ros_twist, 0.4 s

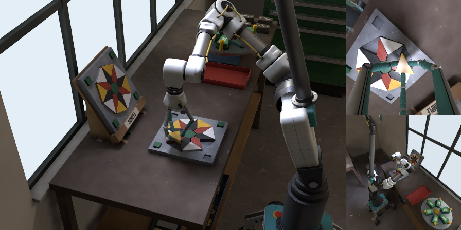R 543 21 861, 0 -1 -100, 100 6 0, 33, tips 0 -24 199, 20 11 200, -20 11 199. Base. Camera 278 1314 1974, 16 -77 -61, -98 -20 -1

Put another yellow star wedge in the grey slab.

twist: {linear: {x: -0.009, y: 0.023, z: -0.012}, angular: {x: 0.01, y: 0.01, z: -0.05}}
gripper: {position: 0.019}
thumb: {thumb_x: 0.000, thumb_y: 0.000, thumb_z: 0.000}
index: {index_x: 0.000, index_y: 0.000, index_z: 0.000}
middle: {middle_x: 0.000, middle_y: 0.000, middle_z: 0.000}
cmd_vel: {linear: {x: 0.000, y: 0.000}, angular: {z: 0.000}}
